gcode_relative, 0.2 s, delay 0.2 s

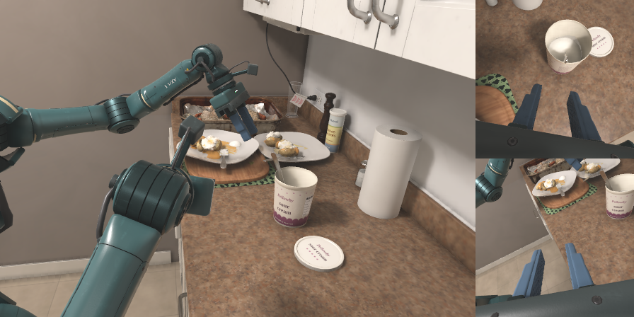R 455 -76 1158, 18 87 -47, 97 -25 -9, 30. L 642 230 1124, 49 -28 -83, -56 -83 -5, 35. Camera 433 -560 1447, 20 88 -44, 98 -20 5

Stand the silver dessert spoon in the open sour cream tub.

T1 G91 G1 X0.0 Y0.1 Z0.0
T2 G91 G1 X-8.4 Y8.8 Z0.8 A-1.3 B-1.0 C1.0 S35.3
